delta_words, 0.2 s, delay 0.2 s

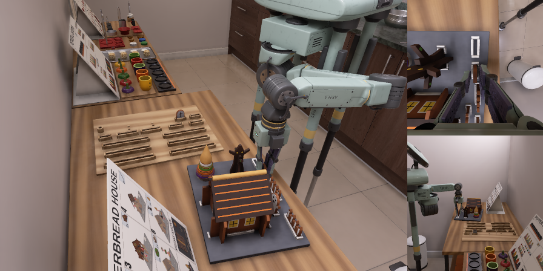R 199 563 631, 0 100 0, 98 0 20, 18. Base. Camera 618, 2 59 81, 100 -3 0

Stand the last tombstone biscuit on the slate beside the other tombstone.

R left 9 up 65 away 10
